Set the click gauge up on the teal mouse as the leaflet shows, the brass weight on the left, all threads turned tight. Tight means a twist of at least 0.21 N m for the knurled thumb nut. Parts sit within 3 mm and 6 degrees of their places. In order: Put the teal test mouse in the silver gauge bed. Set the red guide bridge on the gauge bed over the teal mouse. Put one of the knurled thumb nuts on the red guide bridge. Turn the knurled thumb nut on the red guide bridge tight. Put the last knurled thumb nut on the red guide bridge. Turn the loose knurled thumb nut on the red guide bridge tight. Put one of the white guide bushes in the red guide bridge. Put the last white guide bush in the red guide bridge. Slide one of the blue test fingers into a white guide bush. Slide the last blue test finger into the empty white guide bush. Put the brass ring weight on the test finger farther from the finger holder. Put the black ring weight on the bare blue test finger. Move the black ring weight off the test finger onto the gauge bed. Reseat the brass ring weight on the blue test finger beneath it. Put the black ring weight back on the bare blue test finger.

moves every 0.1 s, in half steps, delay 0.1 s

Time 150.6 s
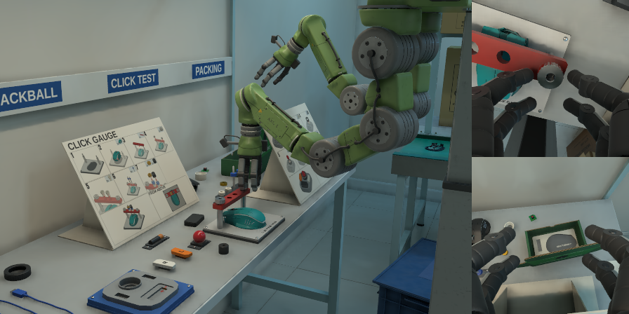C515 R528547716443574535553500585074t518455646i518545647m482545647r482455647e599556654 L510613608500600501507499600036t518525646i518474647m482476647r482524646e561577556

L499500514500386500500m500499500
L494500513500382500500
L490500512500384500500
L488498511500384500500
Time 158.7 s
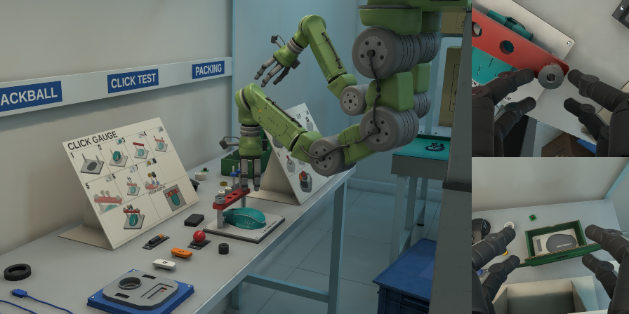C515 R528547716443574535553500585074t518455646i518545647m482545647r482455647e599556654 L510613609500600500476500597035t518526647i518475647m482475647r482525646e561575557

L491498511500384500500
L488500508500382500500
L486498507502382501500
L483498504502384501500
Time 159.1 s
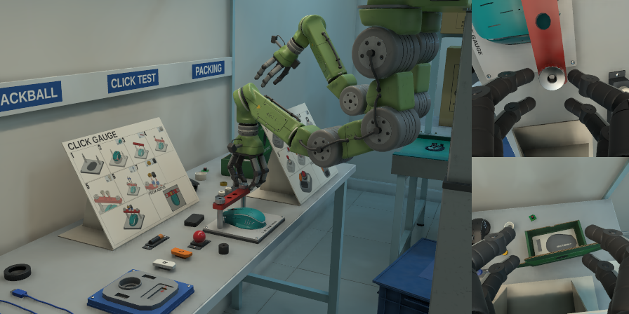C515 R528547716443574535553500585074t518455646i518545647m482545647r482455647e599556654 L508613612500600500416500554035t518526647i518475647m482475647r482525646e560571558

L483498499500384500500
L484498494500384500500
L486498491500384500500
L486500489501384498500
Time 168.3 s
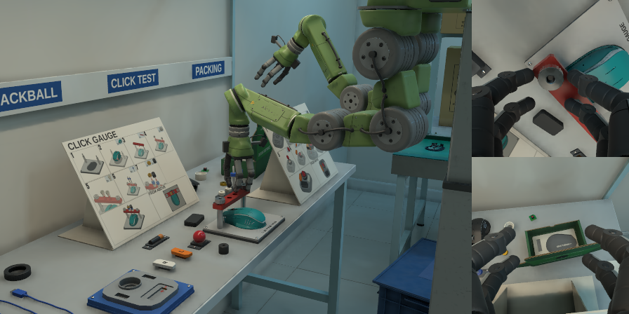C515 R528547716443574535553500585074t518455646i518545647m482545647r482455647e599556654 L502613606500600501546501411035t518525647i518475647m482475647r482525646e559561555

L504498495500476500500
hold
L501500498
Lt500496500i500503500m500503500r500498500
Lt500494500i500505500m500505500r500495500
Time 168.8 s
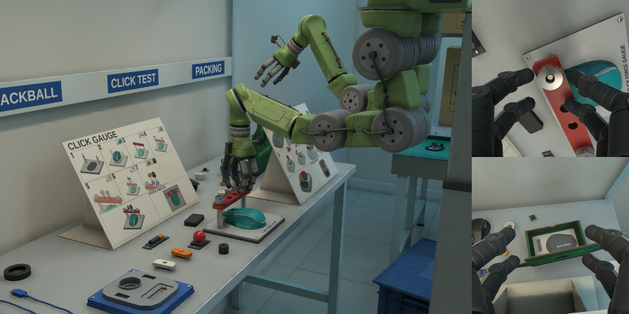C515 R528547716443574535553500585074t518455646i518545647m482545647r482455647e599556654 L502613605500600500562500422035t518525647i518475647m482475647r482525646e560561554

Lt500494500i500505500m500505500
Lt500494500i500505500m500505500r500495500
Lt500499499i500505500m500505500r500495500
Li500501500m500505500r500495500
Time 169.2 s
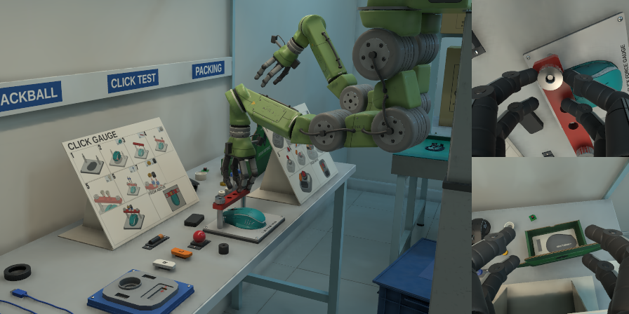C515 R528547716443574535553500585074t518455646i518545647m482545647r482455647e599556654 L502613605500600500562500422025t518520647i518479647m482480647r482520646e560561554

Lm500505500r500495500
Lt500499500m500505500r500495500
Lt500499500m500505500r500495500
Lt500499500m500505500r500495500
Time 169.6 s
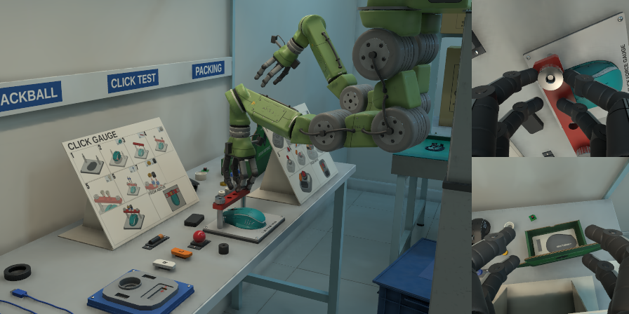C515 R528547716443574535553500585074t518455646i518545647m482545647r482455647e599556654 L502613605500600500562500422025t518520647i518479647m482485647r482515646e560561554

Lm500505500r500495500
Lm500505500r500495500
Lm500505500r500495500
Lm500505500r500495500
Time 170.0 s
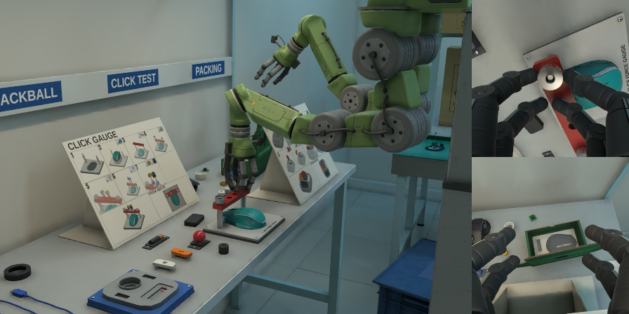C515 R528547716443574535553500585074t518455646i518545647m482545647r482455647e599556654 L502613605500600500562500422025t518520647i518479647m482491647r482509647e560561554

Lt500490497i500515495m500513494r500488494
Lt500480491i500529487m500525484r500475484
L501498498500506500500t500472486i500539478m500534474r500466475
L497498503500540500500i500537479m500533476
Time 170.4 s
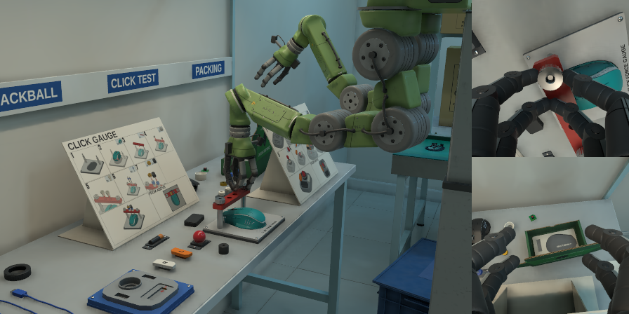C515 R528547716443574535553500585074t518455646i518545647m482545647r482455647e599556654 L502613605500600500561500421021t518518646i518481646m482495645r482505645e560561554

L495498509500574500500i500538479r500467477
L497498510502590501500m500533477
L498498512502594501500
L501498514500594500500
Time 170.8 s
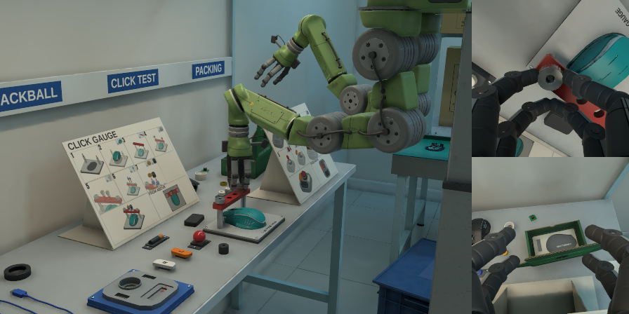C515 R528547716443574535553500585074t518455646i518545647m482545647r482455647e599556654 L501614607500600501512501401020t519518646i518482646m482495645r482505645e558563556

L504496514500596500500
L507496514500596500500
L508498512502594501500
L512496510502594501500
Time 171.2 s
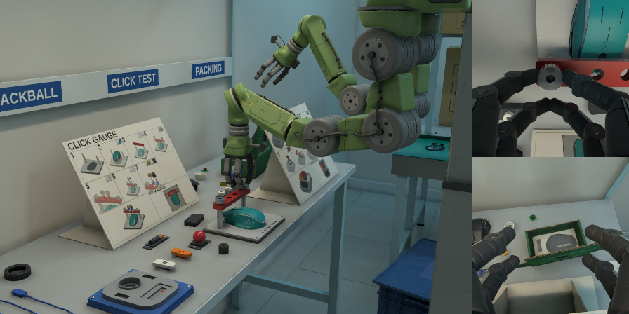C515 R528547716443574535553500585074t518455646i518545647m482545647r482455647e599556654 L502614611500600500438500422020t519518646i518482646m482495645r482505645e557566558

L512496507500588500500
L509498505500554500500
Re499498502 L504496501500520500500e496512505
L503496500
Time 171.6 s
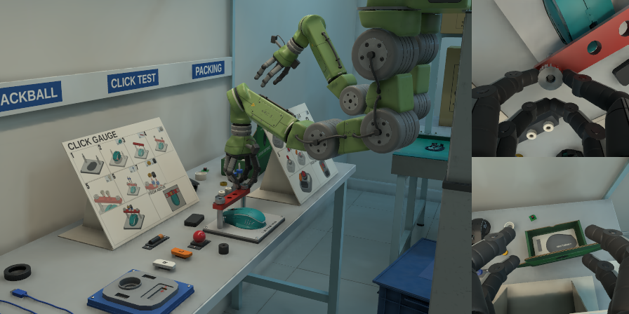C515 R528547716443574535553500585074t518455646i518545647m482545647r482455647e599556654 L503614612500600501411500454020t519518646i518482646m482495645r482505645e557568559

hold
L503498500500500500500
L504498501500510500500
L506496499500522500500
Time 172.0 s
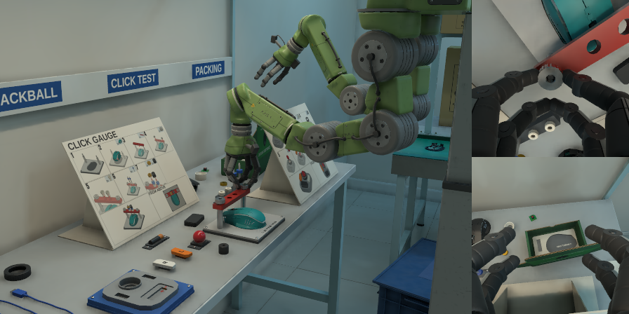C515 R528547716443574535553500585074t518455646i518545647m482545647r482455647e599556654 L504614612500600500409500458020t519518646i518482646m482495645r482505645e557569559

L507496501500526500500
L507498501500528500500
L507498501500528500500
L507496501500528500500
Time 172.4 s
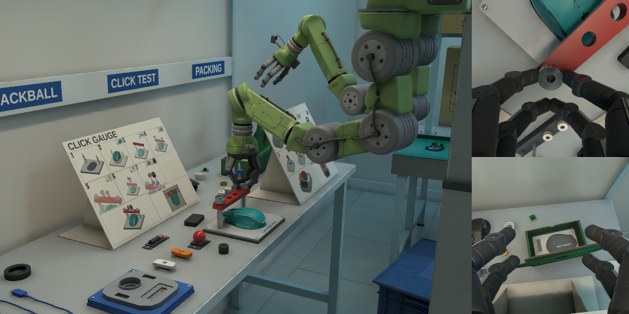C515 R528547716443574535553500585074t518455646i518545647m482545647r482455647e599556654 L504614612500600500403500475020t519518646i518482646m482495645r482505645e558570559

L507496501500528500500
L507498501500526500500
L506496499500516500500
hold
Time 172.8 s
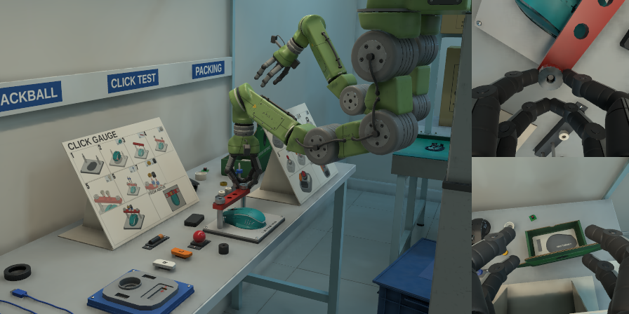C515 R528547716443574535553500585074t518455646i518545647m482545647r482455647e599556654 L505614612500600500400500494020t519518646i518482646m482495645r482505645e558571559

hold
L504496498500510500500
L506496499500520500500
L507498498500524500500
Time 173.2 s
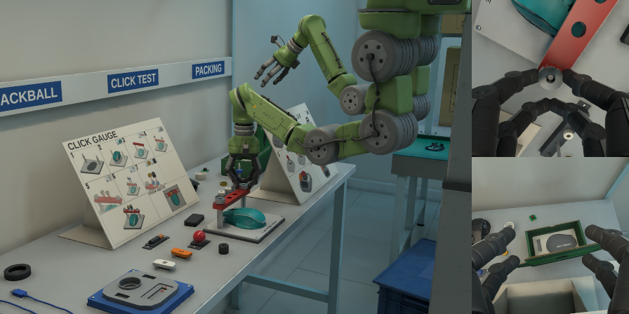C515 R528547716443574535553500585074t518455646i518545647m482545647r482455647e599556654 L505614612500600501400500500020t519518646i518482646m482495645r482505645e558571559

L507496498500524500500
L506496499500516500500
hold
Li501537480
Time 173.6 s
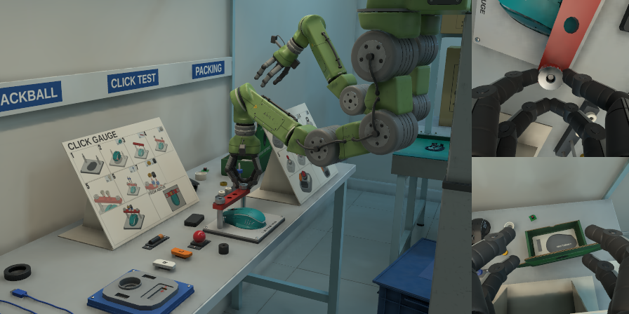C515 R528547716443574535553500585074t518455646i518545647m482545647r482455647e599556654 L506614612500600501401500514020t519518646i518482646m482495645r482505645e558572559

hold
L504498498500502500500i501537480
L504498498500510500500i501537480
L507496498500520500500i501537480
L507496498500524500500i502537480
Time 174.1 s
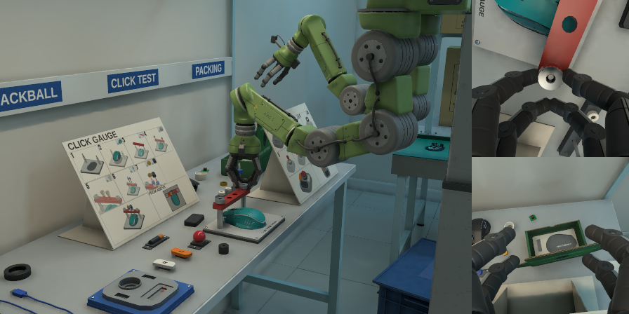C515 R528547716443574535553500585074t518455646i518545647m482545647r482455647e599556654 L506613612500600501402500521020t519518646i518482646m482495645r482505645e558572559

L507498498500524500500i502536480
L505498497500516500500i502537480
L504498498i502537480
Li502537480
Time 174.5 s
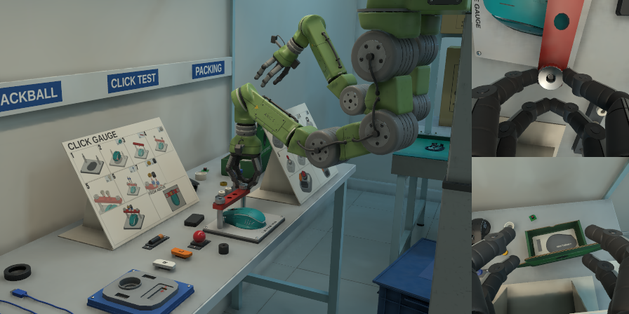C515 R528547716443574535553500585074t518455646i518545647m482545647r482455647e599556654 L507614612500600501405500532020t520518646i518482646m482495645r482505645e559573558

Li502537480
L504498498500502500500i502537480
L504498498500512500500i502537480
L505498497500522500500i502537480
L507498495500526500500i503537479
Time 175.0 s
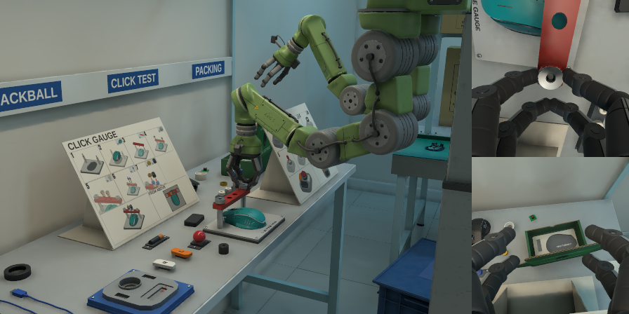C515 R528547716443574535553500585074t518455646i518545647m482545647r482455647e599556654 L507614612500600501407500537020t520518646i518482646m482495645r482505645e559573558

L507498495499524502500i503537479
L505498497499516502500i503537480
Lt498473487i503537480
Li503537480
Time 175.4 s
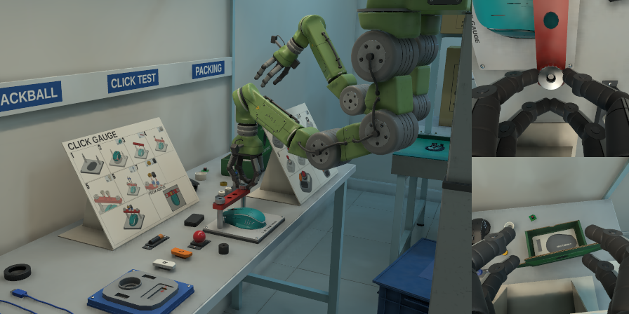C515 R528547716443574535553500585074t518455646i518545647m482545647r482455647e599556654 L508614612500600501413499549020t520518646i518482646m482495645r482505645e559574558

Li503537480
L503498497500502500500i503537479
L504498498500512500500i503537479
L505498497500522500500i504537479e500492500
L507498495500526500500i504537479
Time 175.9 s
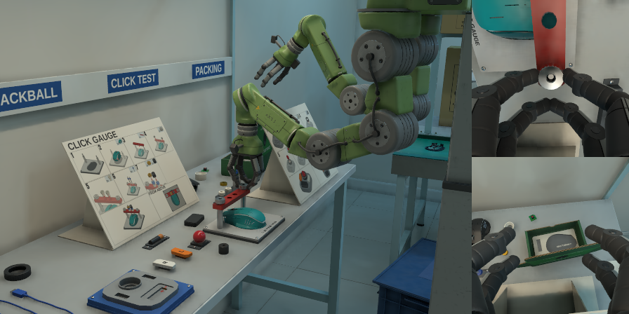C515 R528547716443574535553500585074t518455646i518545647m482545647r482455647e599556654 L508614612500600501416499554020t520518646i518482646m482495645r482505645e559574558

L505498494500526500500i504537479
Li504537479
L503498497500508500500i504537479
Li504537479
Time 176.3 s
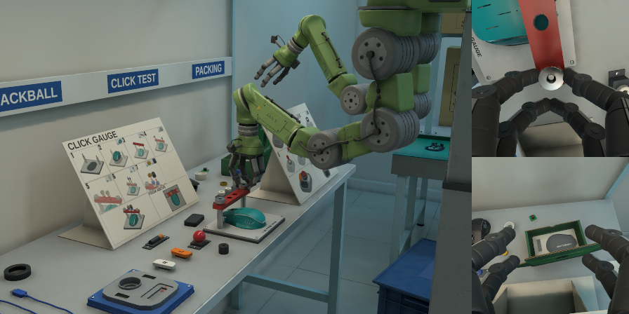C515 R528547716443574535553500585074t518455646i518545647m482545647r482455647e599556654 L508613611500600501424500565020t520518646i518482646m482495645r482505645e560573558

Li504537480
L506498502500502500500i504536480
L507498501500510500500i504536480
L508498499500520500500i505536480
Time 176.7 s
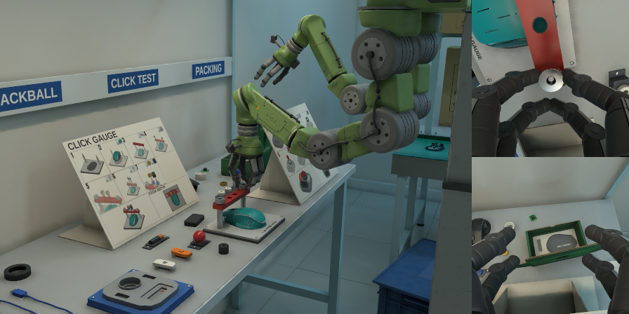C515 R528547716443574535553500585074t518455646i518545647m482545647r482455647e599556654 L508613611500600500425500567019t519518646i518482646m482495645r482505645e560573557

L508498499500524500500i505536480
L510498500500524500500i505535480
L509498502500516500500i505535480
Li505535480
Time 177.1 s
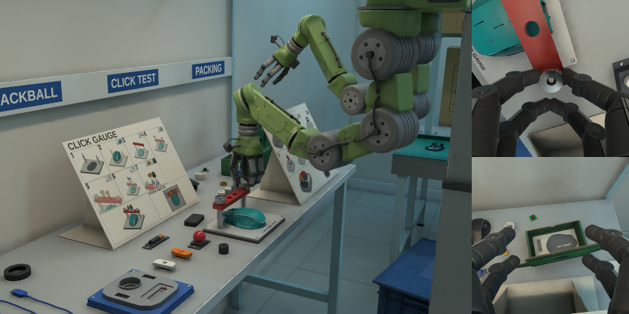C515 R527547716443574535553500585074t518455646i518545647m482545647r482455647e599556654 L508613610500600500437500578019t520518646i518483646m482495645r482505645e560574557

Li505535480
Li505535480
Li505535480
L504498501i505535480
L501498498t499479491i503528487m500526484r500474484
L501498498t499493498i502510497m500510496r500490496
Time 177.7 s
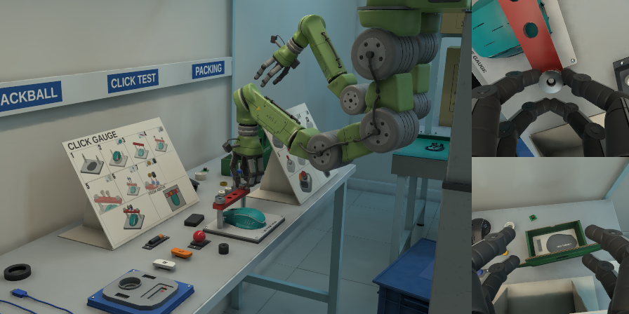C515 R528547716443574535553500585074t518455646i518545647m482545647r482455647e599556654 L508613610500600500438500578018t519517646i518483646m482495645r482505645e560574557

Lt500501500i500499500m500499500r500501500
Lt500502500i500499500r500501500
Lt500502499i500499499m500499499r500501499
Lt500502499i500499499m500499499r500502499
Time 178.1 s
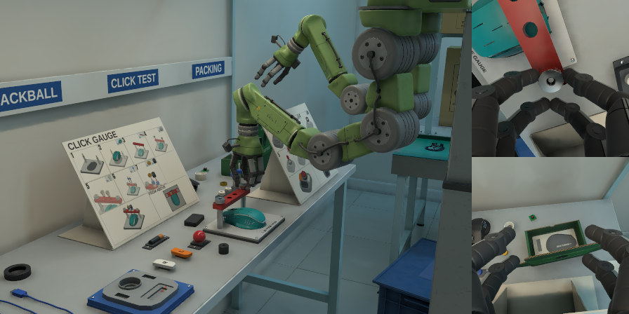C515 R528547716443574535553500585074t518455646i518545647m482545647r482455647e599556654 L508613610500600500438500579024t520520646i518480646m482493646r482507646e560574557

Lt500505500i500495500m500493500r500507500
Lt499509501i500491501m500484501r500516501
Lt499506500m500484501r500515501
Lt499502500i500497500r500511501
Lt500498500i500501500m500494500r500506500
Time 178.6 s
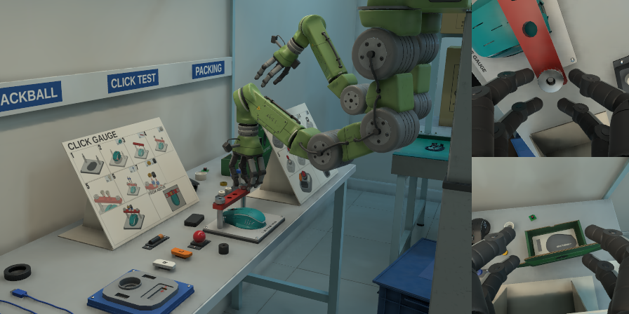C515 R528547716443574535553500585074t518455646i518545647m482545647r482455647e599556654 L508613610500600500438500579039t519528647i518473647m482481646r482519646e560574557

Lt500497500i500503500
hold
hold
hold
L501480498500492500500t500499500i500503500m500502500r500498500
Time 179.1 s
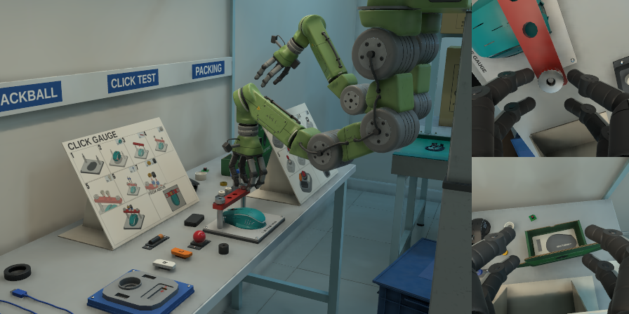C515 R528547716443574535553500585074t518455646i518545647m482545647r482455647e599556654 L508613610500600500438500578034t519525646i518475647m482475646r482525646e560574557

L501464498497480503500t500494499i500509498m500509498r500492498
L499462504495458506500t500499500i500502500m500502500r500499500
L497470510491438508500t500494499i500508498m500508498r500492498
L492480516486426507500t500502501i500496501m500496501r500503501
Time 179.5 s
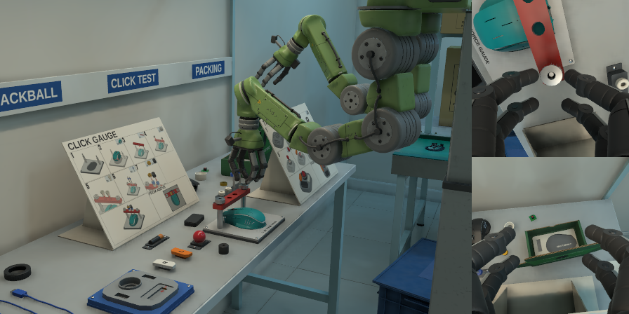C515 R528547716443574535553500585074t518455646i518545647m482545647r482455647e599556654 L508607611497600497422500563026t519522646i518480646m482480646r482521645e559568560

L488488521485424506500
L485494524486424504500
L484500526486422504500
L484504529484422500500
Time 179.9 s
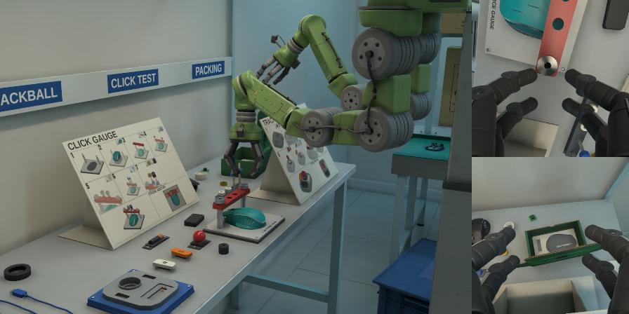C515 R528547716443574535553500585074t518455646i518545647m482545647r482455647e599556654 L505605615498599486402501518030t519523647i518477647m482477646r482523646e555560566

L484504526484424497500
L484502526485422496500
Re499498502 L484504523487422494500e446462544
L482504522488424493500
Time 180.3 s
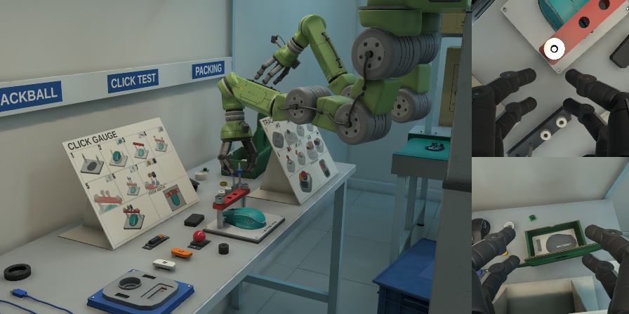C515 R528547716443574535553500585074t518455646i518545647m482545647r482455647e599556654 L502606621511596475408501460031t519523647i518477647m482476646r482523646e545547577

L483504520489424491500
L484500523493424489500
L482502522495422488500
L482504519496422486500
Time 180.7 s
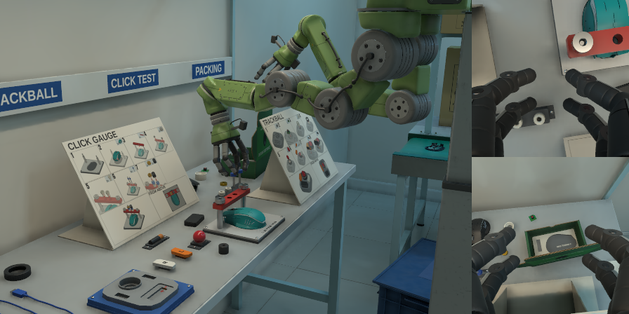C515 R528547716443574535553500585074t518455646i518545647m482545647r482455647e599556654 L499607627532593479445500417031t519523647i518477647m482476646r482523646e533538585

L483504520497422485500
L483504520500424484500
Re492506506 L483504520501424486500
L485504519504422485500
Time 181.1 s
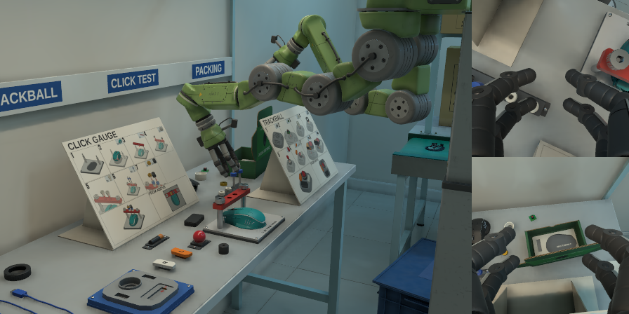C515 R528547716443574535553500585074t518455646i518545647m482545647r482455647e599556654 L495609633550587503507500400031t519523647i518477647m482476646r482523646e522536582

L486504520507422485500
L486508520509424486500
L488512518510424488500
L493518515512426489500
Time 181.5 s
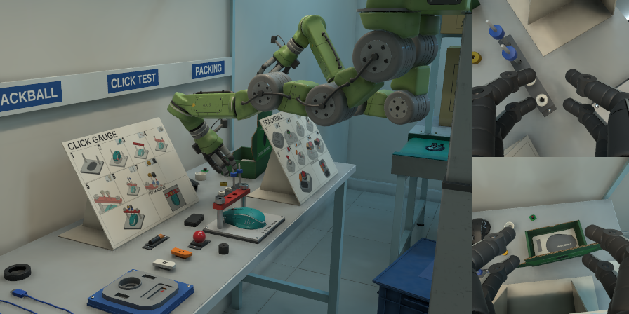C515 R528547716443574535553500585074t518455646i518545647m482545647r482455647e599557654 L491610639547580536560500420031t519523647i518477647m482476646r482523646e525544572

L497524510512432492500
L499532504509450495500
L499532502507472498500
L500522500503488500500
